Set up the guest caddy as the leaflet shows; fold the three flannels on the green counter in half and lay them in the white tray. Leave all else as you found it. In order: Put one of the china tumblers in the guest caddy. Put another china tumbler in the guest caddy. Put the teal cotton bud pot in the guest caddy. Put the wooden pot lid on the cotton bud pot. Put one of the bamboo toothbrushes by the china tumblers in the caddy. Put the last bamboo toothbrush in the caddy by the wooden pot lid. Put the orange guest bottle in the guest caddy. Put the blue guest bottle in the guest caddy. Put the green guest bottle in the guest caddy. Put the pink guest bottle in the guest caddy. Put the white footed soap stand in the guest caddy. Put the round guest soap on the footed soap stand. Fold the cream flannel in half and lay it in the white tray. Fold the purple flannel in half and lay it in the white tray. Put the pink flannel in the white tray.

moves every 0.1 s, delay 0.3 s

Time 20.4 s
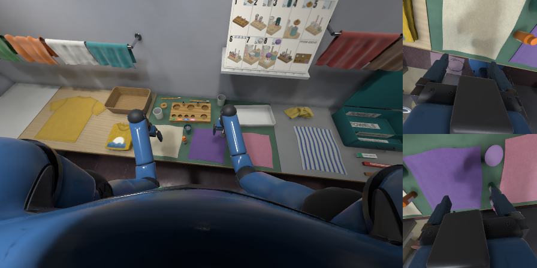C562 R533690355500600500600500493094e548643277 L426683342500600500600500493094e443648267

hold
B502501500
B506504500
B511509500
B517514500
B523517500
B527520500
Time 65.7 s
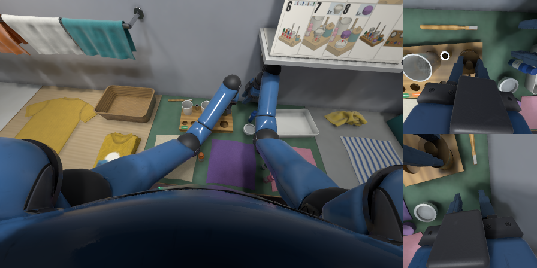C562 R563652393475596514510488599041e565621310 L537654383509595529596500473030e486621305

L491486502500494500500
L486492504500490500500
L481497506499487500500
L479500507499486500500
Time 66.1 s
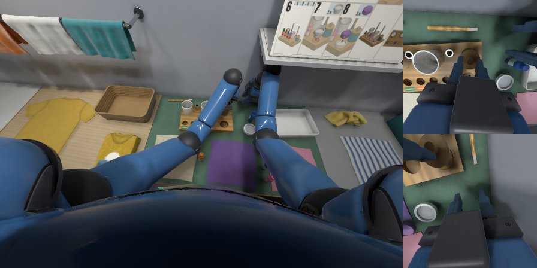C562 R563652393475596514510488599041e565621310 L535645384507595530597500477030e486620306

L477501507500485500500
L477501507500484500500
L477501507500484500500
L477501507499485500500
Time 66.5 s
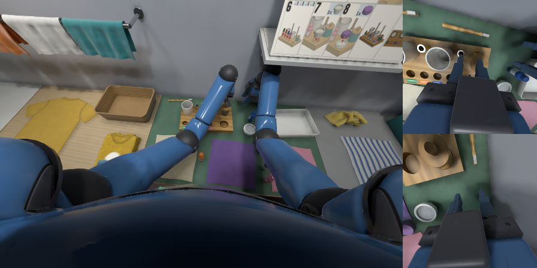C562 R563652393475596514510488599041e565621310 L527645386502595530600499495030e485620308

L477502506499485500500
L477501507500484500500
L477501507500484500500
L478501507499485500500
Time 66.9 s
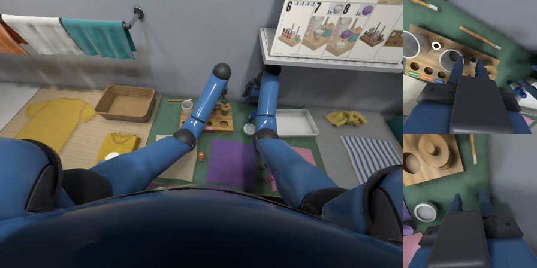C562 R563652393475596514510488599041e565621310 L515646390494596529597499523030e481620310

L477501507499485500500
L477501506500484500500
L478501506500484500500
L478501507499485500500
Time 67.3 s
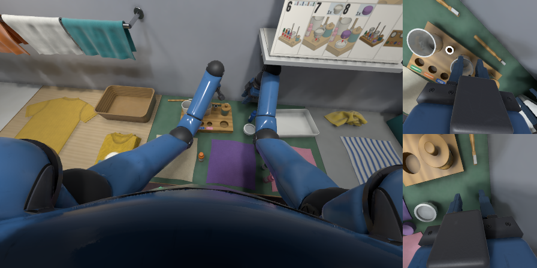C562 R563652393475596514510488599041e565621310 L505646393488596525589499545030e478619312

L477501507499485500500
L478501506500485500500
L478502507500484500500
L479502507501484500500
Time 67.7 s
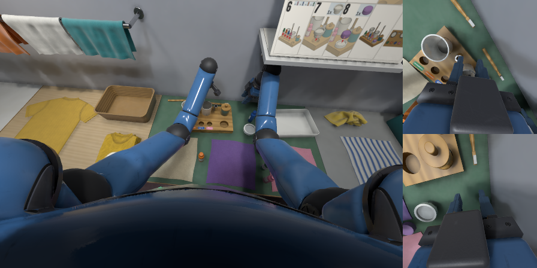C562 R563652393475596514510488599041e565621310 L495647396482596521576500566030e475618315

L480503508501484500500
L482503508501485499500
L483503508502486499500
L483504508502486499500
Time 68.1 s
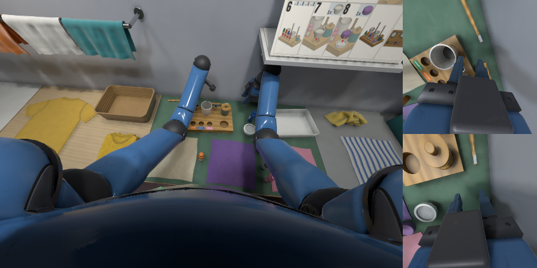C562 R563652393475596514510488599041e565621310 L487648399478596517559499580030e472616318

L484504508502485499500
L484504508503485499500
L485505509503485499500
L485505509503485498500
